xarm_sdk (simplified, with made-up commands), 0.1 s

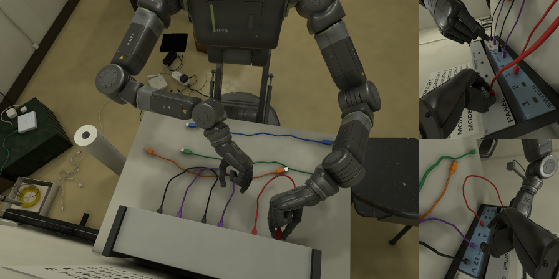R 558 57 921, 71 -11 -69, 15 99 0, 25, tips 15 19 124, 15 75 125, 6 43 74, -10 40 66, -22 40 59. L 671 187 951, 88 -8 -48, 7 100 -4, 1, tips 17 -36 123, 16 -58 126, 7 -45 63, -10 -43 56, -22 -42 51. Camera 757 89 1653, -41 -15 -90, -17 98 -9
right.set_servo_cartesian([557.6, 56.7, 921.3, 179.9, 46.1, 171.1])
right.set_gripper_position(221)
right.move_thumb(14.8, 19.1, 124.2)
right.move_index(15.0, 74.6, 125.4)
right.move_middle(5.8, 43.4, 73.8)
right.move_ring(-10.2, 40.3, 65.7)
right.move_little(-21.5, 39.5, 59.1)
left.set_servo_cartesian([670.7, 186.7, 950.9, -175.5, 61.5, 179.8])
left.set_gripper_position(6)
left.move_thumb(17.1, -36.1, 123.3)
left.move_index(16.5, -58.2, 125.5)
left.move_middle(6.8, -45.4, 62.6)
left.move_ring(-9.9, -43.0, 55.7)
left.move_little(-22.3, -41.5, 50.7)

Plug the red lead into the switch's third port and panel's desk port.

right.set_servo_cartesian([558.5, 56.7, 920.7, 179.9, 45.9, 171.0])
right.set_gripper_position(219)
right.move_thumb(14.9, 19.2, 124.3)
right.move_index(14.5, 74.6, 125.4)
right.move_middle(5.7, 43.5, 74.0)
right.move_ring(-10.3, 40.3, 65.7)
right.move_little(-20.9, 39.5, 58.3)
left.set_servo_cartesian([679.4, 187.9, 952.2, -175.2, 62.2, 180.5])
left.set_gripper_position(0)
left.move_thumb(20.5, -72.4, 103.1)
left.move_index(24.2, -19.1, 101.5)
left.move_middle(6.8, -45.4, 62.5)
left.move_ring(-9.9, -43.2, 55.6)
left.move_little(-22.1, -41.5, 50.7)
